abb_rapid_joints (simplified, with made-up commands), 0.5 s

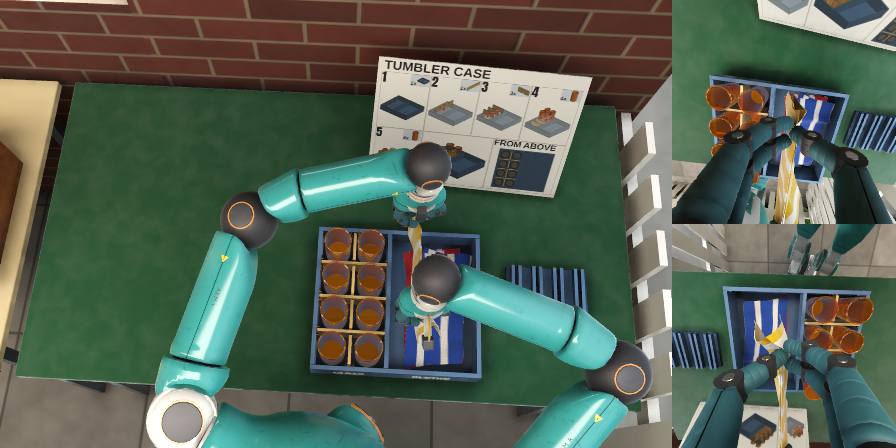R joints 117 53 -65 116 110 -97 -22, 381 -61 234, -1 0 -100, -39 92 0, 0, tips 0 -4 144, 12 7 146, -12 7 146. L joints 119 34 -68 68 -83 102 -6, 552 11 233, 0 1 -100, 39 -92 -1, 0, tips 0 15 144, 12 2 145, -12 2 146. Torso joints 425. Base. Camera 83 -29 1461, 31 13 -94, 36 -93 -1
T_ROB_R: MoveAbsJ [117.4,53.2,-64.8,115.6,109.8,-97.5,-21.7], v10, fine, tool0;
T_ROB_R: g_MoveTo 0.0;
T_ROB_R: Set_thumb [0.0,-4.5,144.4];
T_ROB_R: Set_index [11.5,7.4,145.5];
T_ROB_R: Set_middle [-11.5,7.4,146.5];
T_ROB_L: MoveAbsJ [118.7,34.1,-68.1,68.2,-82.7,102.3,-5.9], v10, fine, tool0;
T_ROB_L: g_MoveTo 0.0;
T_ROB_L: Set_thumb [0.0,14.6,144.1];
T_ROB_L: Set_index [11.5,1.9,145.2];
T_ROB_L: Set_middle [-11.5,2.0,145.7];
Set_torso [425.3];
Set_base [0.0,0.0,0.0];

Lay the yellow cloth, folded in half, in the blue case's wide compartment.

T_ROB_R: MoveAbsJ [117.4,52.9,-64.8,115.3,110.0,-97.5,-21.9], v100, fine, tool0;
T_ROB_R: Set_thumb [0.0,7.3,138.1];
T_ROB_R: Set_index [11.5,-1.5,142.0];
T_ROB_R: Set_middle [-11.5,-4.1,141.0];
T_ROB_L: MoveAbsJ [118.6,34.3,-68.1,68.2,-82.8,102.1,-5.7], v100, fine, tool0;
T_ROB_L: Set_thumb [0.0,3.6,139.9];
T_ROB_L: Set_index [11.5,9.9,140.6];
T_ROB_L: Set_middle [-11.5,11.8,140.5];
Set_base [2.4,-34.0,-1.7];
